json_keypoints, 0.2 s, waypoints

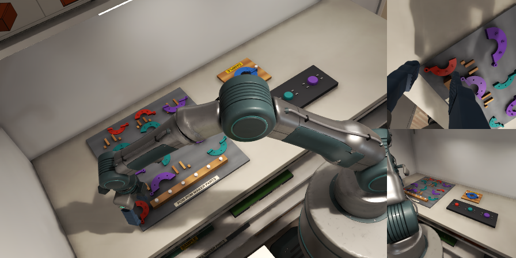R 443 495 66, 11 -15 -98, 61 -77 19, 61. Base. Camera -142 602 1074, 54 -30 -78, -60 -79 -11
{"arm": {"points": [429.7, 512.1, 183.7, 418.6, 525.7, 58.3, 468.3, 463.4, 73.4]}, "base": [0.0, 0.0, 0.000]}

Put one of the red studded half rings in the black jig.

{"arm": {"points": [432.3, 519.4, 182.9, 425.4, 534.7, 57.3, 452.9, 460.0, 72.9]}, "base": [0.2, 0.0, 0.000]}
